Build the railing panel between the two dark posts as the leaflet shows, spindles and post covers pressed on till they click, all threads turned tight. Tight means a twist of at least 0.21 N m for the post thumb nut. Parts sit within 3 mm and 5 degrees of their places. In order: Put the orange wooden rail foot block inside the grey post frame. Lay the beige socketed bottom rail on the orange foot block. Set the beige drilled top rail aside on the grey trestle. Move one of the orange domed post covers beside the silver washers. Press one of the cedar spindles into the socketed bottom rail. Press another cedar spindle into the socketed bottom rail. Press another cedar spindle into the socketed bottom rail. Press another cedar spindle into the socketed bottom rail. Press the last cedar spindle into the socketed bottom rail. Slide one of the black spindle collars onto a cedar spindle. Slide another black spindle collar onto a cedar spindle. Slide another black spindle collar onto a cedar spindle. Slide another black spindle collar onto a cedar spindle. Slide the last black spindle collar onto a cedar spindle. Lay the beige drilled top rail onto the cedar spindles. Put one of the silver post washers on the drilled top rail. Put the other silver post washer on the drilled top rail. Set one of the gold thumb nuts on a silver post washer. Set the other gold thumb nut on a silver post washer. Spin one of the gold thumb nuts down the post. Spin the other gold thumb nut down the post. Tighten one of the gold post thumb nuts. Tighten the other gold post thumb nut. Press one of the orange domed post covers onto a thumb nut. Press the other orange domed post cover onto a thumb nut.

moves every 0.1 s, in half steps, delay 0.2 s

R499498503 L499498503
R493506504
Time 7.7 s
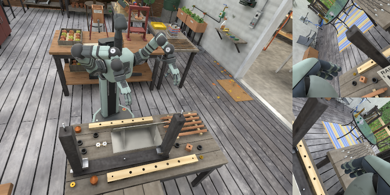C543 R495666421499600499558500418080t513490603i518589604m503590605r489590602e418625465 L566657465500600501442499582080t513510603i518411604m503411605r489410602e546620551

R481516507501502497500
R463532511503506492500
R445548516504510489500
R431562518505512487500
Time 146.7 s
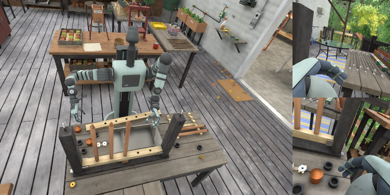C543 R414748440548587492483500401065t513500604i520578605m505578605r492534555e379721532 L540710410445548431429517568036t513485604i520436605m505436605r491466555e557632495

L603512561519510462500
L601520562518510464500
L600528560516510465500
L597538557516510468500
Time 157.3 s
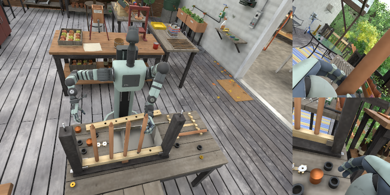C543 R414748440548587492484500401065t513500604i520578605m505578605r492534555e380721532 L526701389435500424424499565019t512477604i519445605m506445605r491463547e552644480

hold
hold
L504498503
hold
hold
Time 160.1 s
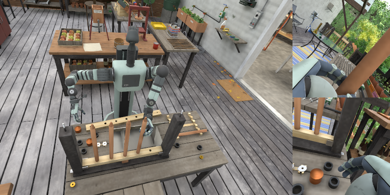C543 R414748440548587492483500401065t513500604i520578605m505578605r492534555e380721532 L525708389435501424424498565019t512477604i519445605m506445605r491463547e551649477

hold
hold
L501506502
L501512502t504464482i498518493m498519491
L501518502t505461480i498520492m498521490
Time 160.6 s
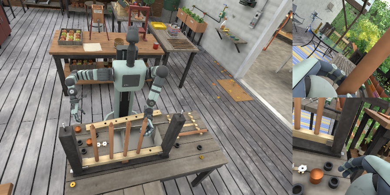C543 R414748440548587492483500401065t513500604i520578605m505578605r492534555e380721532 L525709389435501424424498565019t513477604i520445605m506445605r491463547e551649476

L500524504t504460478i497521491m499522488
L502526504504500500500m500522489
L501526502
L501526502
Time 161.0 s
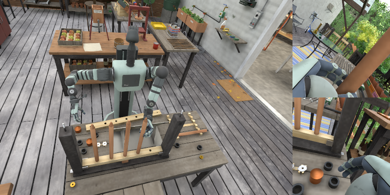C543 R414748440548587492483500401065t513500604i520578605m505578605r492534555e380721532 L525709389435499424424499565018t516477604i523446605m505446605r491463547e551651475

hold
hold
L504522505t500478492i498511497m500512495
L504520505t499500500i500501500m500501500
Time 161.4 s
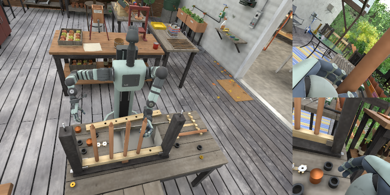C543 R414748440548587491483499401065t513500604i520578605m505578605r492534555e380721532 L525710388435499424424499565018t516476604i521445605m504445606r491463547e551651474

L504516505t499501500i500499500m500499500
L504508505
L505494506t499499500i500499500
L507488510t499499500i500499500m500499500
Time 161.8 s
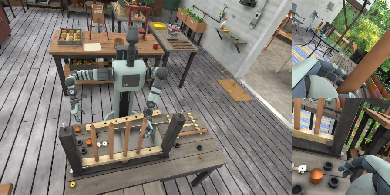C543 R414748440548587492483500401065t513500604i520578605m505578605r492534555e380721531 L525712388435501424424498565023t517479605i522444606m504444606r491463547e551652474

L514486520498500501500t500503499i500495499m500495499
L525488532t498507499i499492500m500491499r500501504
L540492550501498497500t497506499i499493500m501493499e483470524
L552496566507498492500t497504500i499497500m501497500r500501504e467460534
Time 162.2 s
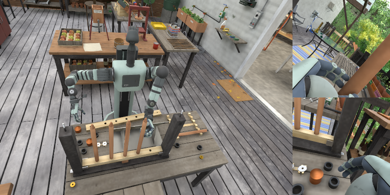C543 R414748440548587492484500401065t513500604i520578605m505578605r492534555e380721532 L527711390435501424424498565025t516480605i522442605m504442606r491463547e551650476

L562500577519498484500t498500500r500501504e478450546
L566502581531498476500r500501504e506444557
L566510581541500469500r500501504e511444564
L565518579545502465500e506450564
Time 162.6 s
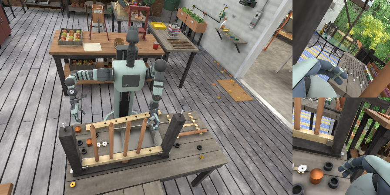C543 R414748440548587492483500401065t513500604i520578605m505578605r492534555e380721532 L539711405437514423423498563036t513486604i520436605m505436605r492465552e547641483

L573520578543506461500e516458561
L582518573541510460500e522468554
L595514567536512460500e535476550
L606512562532516460500e546482544
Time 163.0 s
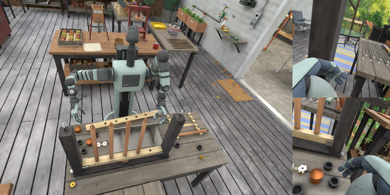C543 R414748440548587492483500401065t513500604i520578605m505578605r492534555e380721532 L553715421444551435424499565036t513485604i520437605m505436605r492466555e550631496

L611516555527518460500e558492532
L610524544523520460500e560504518
L609536536517522461500e567516501
L604552531513522463500
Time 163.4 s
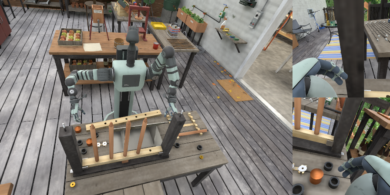C543 R414748440548587492484500401065t513500604i520578605m505578605r492534555e379721531 L575719434456578455432504573036t513485604i520437605m505436605r492466555e559627505

L598568528511520463500
L593580526509520464500
L585588523508520467500
L578592522505518469500e583570479
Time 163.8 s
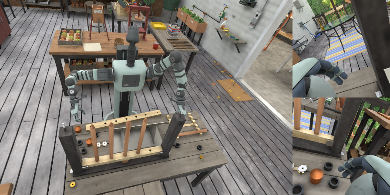C543 R414748440548587492483500401065t513500604i520578605m505578605r492534555e379721531 L597731440472591468447513584036t513485604i520437605m505436605r492466555e574632503

L571598523505516469500e578578482
L567600523504514471500
L561602521504514471500
L553600518503512474500
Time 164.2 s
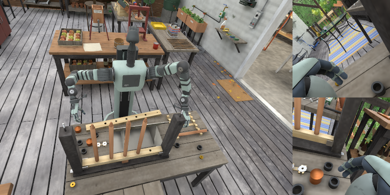C543 R414748440548587492483500401065t513500604i520578605m505578605r492534555e380721532 L612749444487596474460519590036t513485604i520437605m505436605r492466555e591647498

L539594517503508479500
L527584514502506486500
L514562506500504491500
L506538504
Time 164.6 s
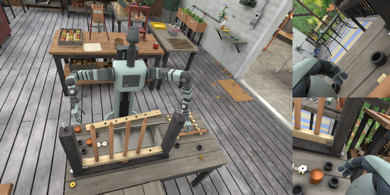C543 R414748440548587492483500401065t513500604i520578605m505578605r492534555e379721532 L624772448504597477473523594036t513485604i520437605m505436605r492466555e602666494

L501516502
hold
L498498501
hold
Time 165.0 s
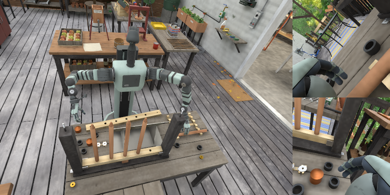C543 R414748440548587492483500401065t513500604i520578605m505578605r492534555e379721532 L626780449506597477475524594036t513485604i520437605m505436605r492466555e605675493

hold
hold
L497500499
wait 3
L500506500
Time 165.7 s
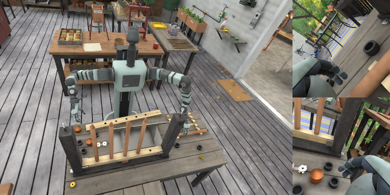C543 R414748440548587492483500401065t513500604i520578605m505578605r492534555e379721532 L625780448506597477475524594036t513485604i520437605m505436605r492466555e605675493

L500514500
L500524500
L502532499
L502528499
L503520501
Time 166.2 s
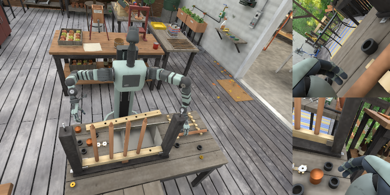C543 R414748440548587492483500401065t513500604i520578605m505578605r492534555e379721532 L625783448506597477475524594036t513485604i520437605m505436605r492466555e605678492

L500508500
L498502501501502502500
hold
L501498502500500500500
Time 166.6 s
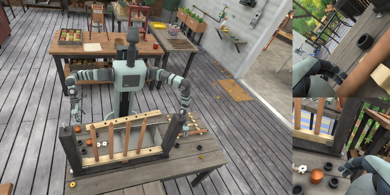C543 R414748440548587492483500401065t513500604i520578605m505578605r492534555e379721532 L625787448506597477475524594036t513485604i520437605m505436605r492466555e606683492

Lt500499500i499501500m500502500
Lt500496500i499505500m500505500
Lt500492500i500508500m500509500
Lt500489500i500510500m500510500
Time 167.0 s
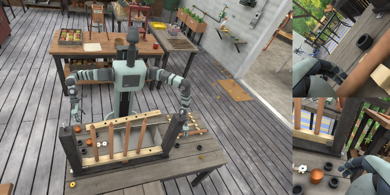C543 R414748440548587492483500401065t513500604i520578605m505578605r492534555e379721532 L625787448505597477475523594035t513485604i520437605m505437605r492466555e606682492

Li500504501m500505500
Lt500501500i500499500m500501499
Lt501491497i499504498m500505497r500500499
L498500501t502481493i499510496m500511495r500500497
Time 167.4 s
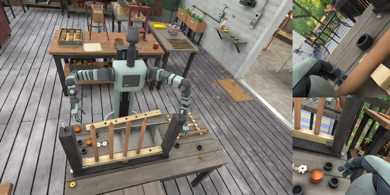C543 R414748440548587492483500401065t513500604i520578605m505578605r492534555e379721532 L625787448505597477475523594022t513479605i520444606m505444606r492466555e606682492

Lt503473490i498513496m500514495
hold
Lm499513495r500500498
Lt502474490i499512496m499513494r500500498
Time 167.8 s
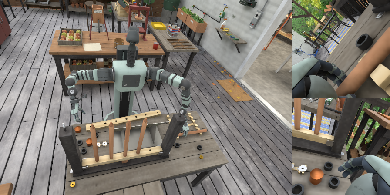C543 R414748440548587492483500401065t513500604i520578605m505578605r492534555e379721532 L625787448505597477475523594020t513478604i520445605m506445605r492466553e606683492

Lr500500498
L501496502
L501488502r500500498
L501476502
L499454503498500501500
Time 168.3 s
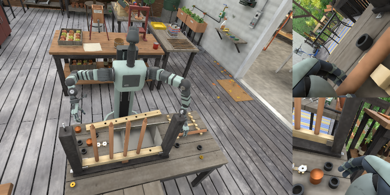C543 R414748440548587492483500401065t513500604i520578605m505578605r492534555e379721532 L625787448505597477475523594019t513478604i520445605m505445605r492466550e606682492

L500432504497500504500r500499498
L500412509495502507500
L501398515492502511500
L499390521492502515500
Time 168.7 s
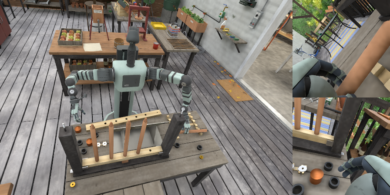C543 R414748440548587492483500401065t513500604i520578605m505578605r492534555e379721532 L625779448504597477475524594019t513478604i520445605m505445605r492466548e605674493

L492384524489504519500
L480382523489504519500
L468384520494502519500
L457386512498500519500
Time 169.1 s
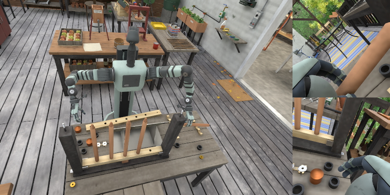C543 R414748440548587492483500401065t513500604i520578605m505578605r492534555e379721532 L625756451494595470474527593019t513478604i520445605m505445605r492465547e603658502

L450386507500498518500
L446388499501498520500
L446390493503498521500e407436501
L449392482508498525500e404450489
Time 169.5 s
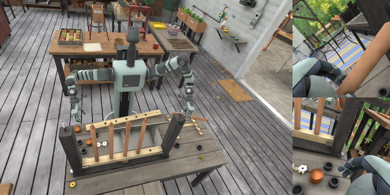C543 R414748440548587492483500401065t513500604i520578605m505578605r492534555e379721531 L614729454480592468469525592019t513478604i520446605m505445605r492465547e591640510

L449392469510496531500e409464482
L455396457509494536500e434478492
L459400449509494540500e466486503
L461404439508494545500
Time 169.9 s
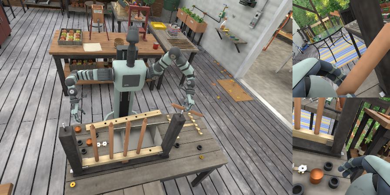C543 R414748440548587492483500401065t513500604i520578605m505578605r492534555e379721531 L603706449463589472463513592019t513478604i520446605m505445605r492465547e572629510

L463408433507494546500
L457410434504494545500
L450414438499496543500
L439414443494496538500
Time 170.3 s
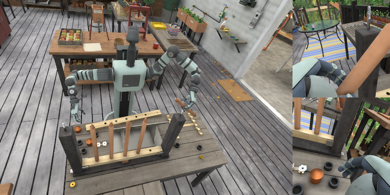C543 R414748440548587492483500401065t513500604i520578605m505578605r492534555e379721531 L594686436439575475458496591019t513478604i520446605m505445605r492465547e569627511

L433416448490498534500
L425418452486498531500
L418422455484500530500
L413430458481500529500
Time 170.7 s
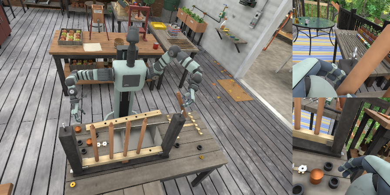C543 R414748440548587492483500401065t513500604i520578605m505578605r492534555e380721532 L582670425423558472458488590019t513478604i520446605m505445605r492465547e571627513

L411438459479498530500
L407458459476492529500e454490491
L405482460476486529500e442490486
L416522461476480527500e440496478
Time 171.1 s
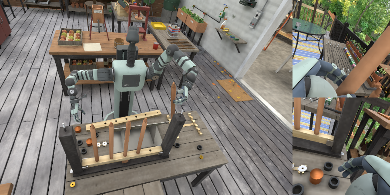C543 R414748440548587492483500401065t513500604i520578605m505578605r492534555e380721532 L564655415413536465460491591019t513478604i520446605m505445605r492465547e568626514

L435560467477474522500
L464594475482468518500
L488612484488468512500
L505618491491468509500
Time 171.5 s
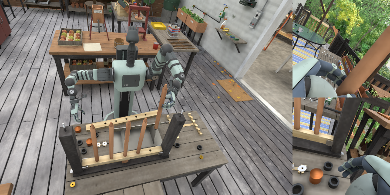C543 R414748440548587492483500401065t513500604i520578605m505578605r492534555e380721532 L546658406414512450449497586019t513478604i520446605m505445605r492465547e556625509

L512614492494470505500
L514602487495474503500
L511586481496480502500
L511564477497488504500
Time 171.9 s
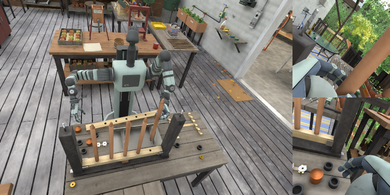C543 R414748440548587492483500401065t513500604i520578605m505578605r492534555e379721531 L546685402429503429429499571019t513478604i520446605m505445605r492465547e553631497

L512546474499492503500
L512532479498496501500
L506522486
L504514494
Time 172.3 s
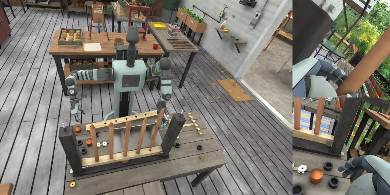C543 R414748440548587492483500401065t513500604i520578605m505578605r492534555e380721532 L548698396435501424424498565019t513478604i520446605m505445605r492465547e555639486

L502506499t503473489i498511497r500499500
L503502501
hold
hold
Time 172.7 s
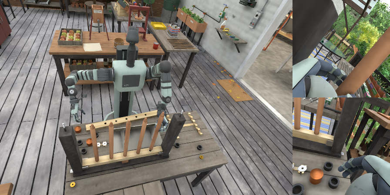C543 R414748440548587492483500401065t513500604i520578605m505578605r492534555e380721532 L548701394435500424424499565019t513477604i520445605m505445605r492464547e555643482

hold
hold
L502498504
L504498505
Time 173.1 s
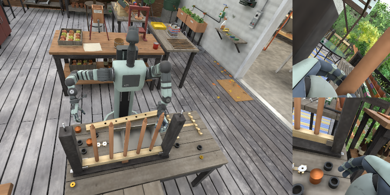C543 R414748440548587492483500401065t513500604i520578605m505578605r492534555e380721532 L548701394435500424424499565019t513477604i519445605m505445605r492464547e555643482

hold
hold
hold
hold
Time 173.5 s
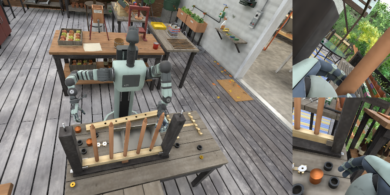C543 R414748440548587492483500401065t513500604i520578605m505578605r492534555e380721532 L549701394435500424424499565019t513477604i519445605m505445605r492464547e555643482

L501500502
L501502502
L501506502
L501510502
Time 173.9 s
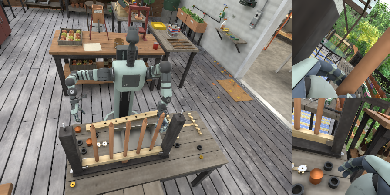C543 R414748440548587492483500401065t513500604i520578605m505578605r492534555e380721532 L549701394435500424424499565019t513477604i519445605m505445605r492464547e555643482

L501510502
L501510502
L502510504
L502510504
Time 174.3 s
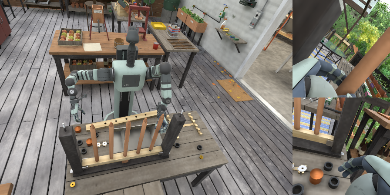C543 R414748440548587492483500401065t513500604i520578605m505578605r492534555e380721532 L549703394436500424424499564019t513477604i519445605m505445605r492464547e555644481

L499510503
L499510503
L500510504
L502510504
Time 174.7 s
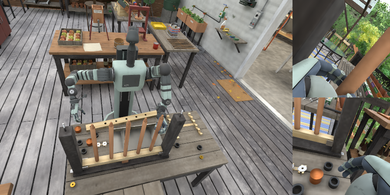C543 R414748440548587492483500401065t513500604i520578605m505578605r492534555e380721532 L548706394435500424424499565019t513477604i519445605m505445605r492464547e555646479

L500510504
L500510504499500498500
L500508504
L502504504
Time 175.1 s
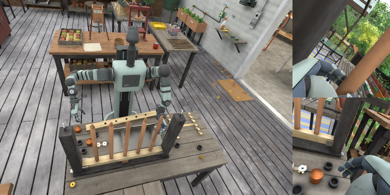C543 R414748440548587492483500401065t513500604i520578605m505578605r492534555e380721532 L548708394435500424424499565019t513477604i519445605m505445605r492464547e554648478

hold
hold
hold
L501508502t503470487i499514495m499516493
L501514502t504464481i498518493m499520490
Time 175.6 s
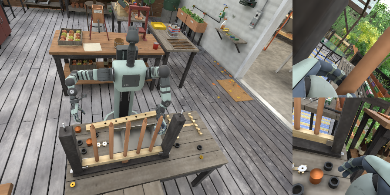C543 R414748440548587492483500401065t513500604i520578605m505578605r492534555e380721532 L548709395436500424424500564019t514477604i520445605m505445605r492464547e554649477

L502520504t504463480i498519493
L502524504t503461479i497520492m499522489
L502526504
L502526504
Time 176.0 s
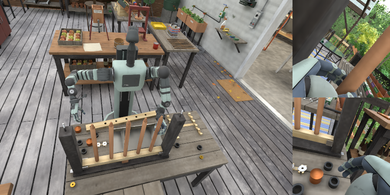C543 R414748440548587492483500401065t513500604i520578605m505578605r492534555e380721532 L548709395436499424424501564018t516476604i522445605m505445605r492464547e553650476

L501526502t501461479i493521491
L501524502
hold
hold
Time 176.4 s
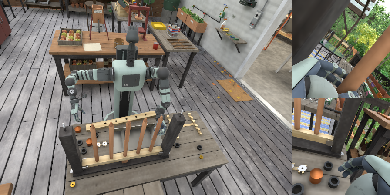C543 R414748440548587491483499401065t513500604i520578605m505578605r492534555e379721531 L548710394436499424424502564018t518476604i521445605m503445605r492464547e553651475

Lt499479493i500512497m501512496
L503520505t500501500i501500500m500501500
L503516505m500499500
L504508505i500499500
L504496507t499499500
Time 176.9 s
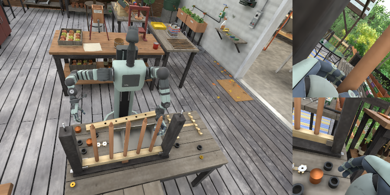C543 R414748440548587491483499401065t513500604i520578605m505578605r492534555e379721531 L548711395435500424424501565020t520477604i519444606m503445606r492464547e553652474

L503492512t499500500i500499500m500499500
L503492521498500501500t499504499i500495499m499496499
L503492530t497508499i500490499m501491499r500501504e484500499
L502496546499500498500t495510500i501488500m501487499e475504494
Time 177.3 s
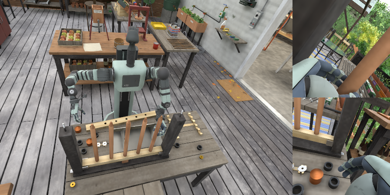C543 R414748440548587492483500401065t513500604i520578605m505578605r492534555e380721532 L548712395435501424424500565024t519480604i519443606m503443606r492464547e553651475

L503498561502498499500t496511501i501488500m503486499r500501504e462514490
L510498571509496496500t497511501i501489501m502489500r500501504e465512492
L527498578521494492500t498509500i500492500m501493500r500501504e505480515
L551498577528492489500i500496500e544440545
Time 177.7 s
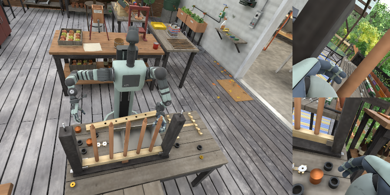C543 R414748440548587492484500401065t513500604i520578605m505578605r492534555e380721532 L549711402436501423423501564042t515487604i519432605m504433605r492465551e547652474

L578502569534490488500t499503500e542426564
L598510555536488487500r500500501e516442555
L609516540533484486500
L612524528530484488500
